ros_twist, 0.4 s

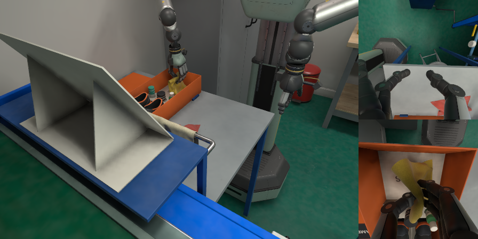R 379 -333 100, 0 5 -100, -12 99 5, 1, tips 0 -8 144, 23 7 146, 0 11 147, -23 7 146. L 442 224 165, 1 0 -100, 100 -3 1, 33, tips 0 26 145, 23 -102 129, 0 -25 147, -23 -103 129. Base. Camera 1274 372 711, -62 -49 -61, -59 80 -5

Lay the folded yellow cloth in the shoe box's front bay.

right_twist: {linear: {x: 0.000, y: -0.024, z: -0.018}, angular: {x: 0.05, y: -0.02, z: 0.00}}
right_gripper: {position: 0.000}
right_thumb: {thumb_x: 0.000, thumb_y: 0.000, thumb_z: 0.000}
right_index: {index_x: 0.000, index_y: 0.000, index_z: 0.000}
right_middle: {middle_x: 0.000, middle_y: 0.000, middle_z: 0.000}
right_ring: {ring_x: 0.000, ring_y: 0.000, ring_z: 0.000}
left_twist: {linear: {x: 0.000, y: -0.001, z: 0.000}, angular: {x: 0.00, y: 0.00, z: 0.00}}
left_gripper: {position: 0.033}
left_thumb: {thumb_x: 0.000, thumb_y: 0.000, thumb_z: 0.000}
left_index: {index_x: 0.000, index_y: 0.000, index_z: 0.000}
left_middle: {middle_x: 0.000, middle_y: 0.000, middle_z: 0.000}
left_ring: {ring_x: 0.000, ring_y: 0.000, ring_z: 0.000}
cmd_vel: {linear: {x: 0.000, y: 0.000}, angular: {z: 0.000}}
